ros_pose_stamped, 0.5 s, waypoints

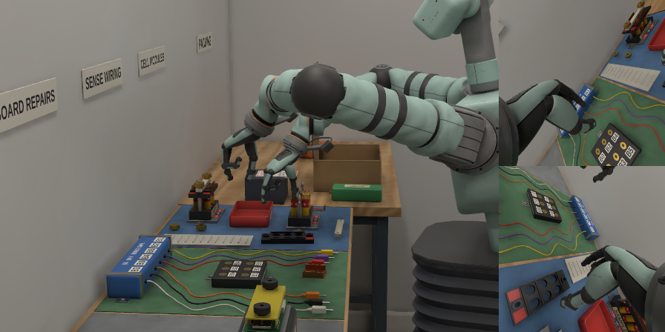R 534 -12 105, 0 0 -100, 68 74 0, 46, tips 13 -1 104, 13 79 105, 5 36 62. L 542 200 202, 0 0 -100, -100 -1 0, 16, tips 12 -19 104, 13 -59 105, 5 -36 62. Base. Camera -153 1767 588, 38 -90 -21, -92 -39 -2
right_pose: {position: {x: 0.5340, y: -0.0123, z: 0.1052}, orientation: {x: 0.364, y: 0.931, z: -0.002, w: 0.002}}
right_gripper: {position: 0.0461}
right_thumb: {thumb_x: 0.0128, thumb_y: -0.0010, thumb_z: 0.1043}
right_index: {index_x: 0.0131, index_y: 0.0789, index_z: 0.1053}
right_middle: {middle_x: 0.0054, middle_y: 0.0364, middle_z: 0.0622}
left_pose: {position: {x: 0.5415, y: 0.2002, z: 0.2015}, orientation: {x: -0.709, y: 0.705, z: 0.000, w: 0.001}}
left_gripper: {position: 0.0161}
left_thumb: {thumb_x: 0.0123, thumb_y: -0.0192, thumb_z: 0.1040}
left_index: {index_x: 0.0130, index_y: -0.0594, index_z: 0.1049}
left_middle: {middle_x: 0.0054, middle_y: -0.0363, middle_z: 0.0622}
base: {forward: 0.0000, left: 0.0000, turn_left: 0.000}

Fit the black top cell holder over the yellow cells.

right_pose: {position: {x: 0.5353, y: -0.0153, z: 0.0766}, orientation: {x: 0.053, y: 0.999, z: 0.000, w: -0.001}}
right_gripper: {position: 0.0458}
right_thumb: {thumb_x: 0.0127, thumb_y: -0.0009, thumb_z: 0.1043}
right_index: {index_x: 0.0131, index_y: 0.0791, index_z: 0.1053}
left_pose: {position: {x: 0.5416, y: 0.2003, z: 0.2014}, orientation: {x: -0.709, y: 0.705, z: 0.000, w: 0.001}}
left_gripper: {position: 0.0163}
left_thumb: {thumb_x: 0.0125, thumb_y: -0.0198, thumb_z: 0.1041}
left_index: {index_x: 0.0130, index_y: -0.0585, index_z: 0.1049}
left_middle: {middle_x: 0.0054, middle_y: -0.0364, middle_z: 0.0624}
base: {forward: 0.0000, left: -0.0001, turn_left: 0.000}
